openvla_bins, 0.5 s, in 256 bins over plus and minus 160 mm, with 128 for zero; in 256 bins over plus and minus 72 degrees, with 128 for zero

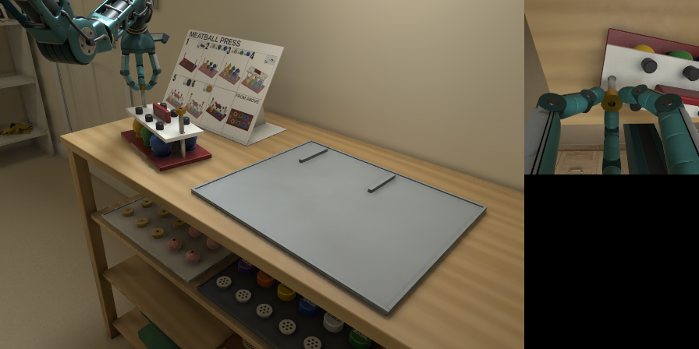R -346 -260 1136, -4 89 46, 30 45 -84, 19, tips 0 -18 152, 16 9 152, -15 9 152. Base. Camera 468, 3 -88 -47

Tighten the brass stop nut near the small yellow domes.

128 128 129 129 101 113 43 128 116 132 142 137 135 114 136 135 128 128 128
